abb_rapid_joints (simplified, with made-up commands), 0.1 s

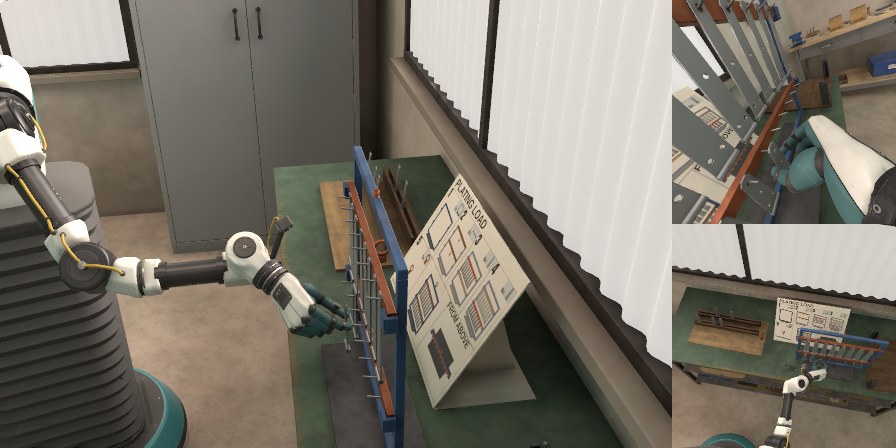R joints 21 41 67 -17 -50 134, 544 -684 912, 80 -25 -54, -29 -96 1, 10, tips 15 28 125, 15 63 126, 6 44 68, -10 41 60, -22 40 55. Torso joints 315. Base. Camera 173 -1611 1681, 32 81 -49, 92 -38 -3
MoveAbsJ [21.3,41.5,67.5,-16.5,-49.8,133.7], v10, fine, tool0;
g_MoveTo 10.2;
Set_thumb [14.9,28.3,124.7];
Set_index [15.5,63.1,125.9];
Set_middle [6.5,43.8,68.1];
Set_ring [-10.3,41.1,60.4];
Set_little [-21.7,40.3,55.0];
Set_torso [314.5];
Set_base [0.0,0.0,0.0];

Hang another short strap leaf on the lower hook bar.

MoveAbsJ [23.7,40.4,64.7,-17.6,-48.6,132.8], v150, fine, tool0;
g_MoveTo 0.0;
Set_thumb [16.0,34.0,122.7];
Set_index [16.4,56.8,124.0];
Set_middle [6.4,43.7,68.0];
Set_ring [-10.5,41.3,60.2];
Set_little [-20.5,40.3,55.6];
Set_base [-0.1,-0.1,0.0];
